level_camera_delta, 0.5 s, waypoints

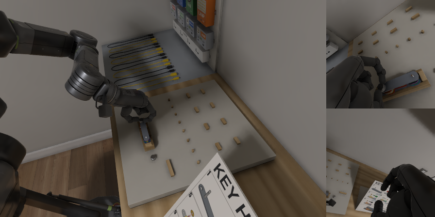R -177 -30 249, 0 100 0, 100 0 1, 11, tips 18 29 106, 17 65 108, 6 44 74, -10 40 66, -21 39 60. L -125 465 418, 0 100 0, -90 0 -44, 0, tips 10 -36 106, 27 -57 108, 7 -45 70, -10 -42 62, -22 -41 56. Base. Camera 533, -8 70 71, 99 12 0

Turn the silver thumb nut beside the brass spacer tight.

R501500500500500500501t500499500i500500500m500500501r500501500l501500500 L500501501500500500507t507505499i493493499m500500499r500500500l501500499 B500500500
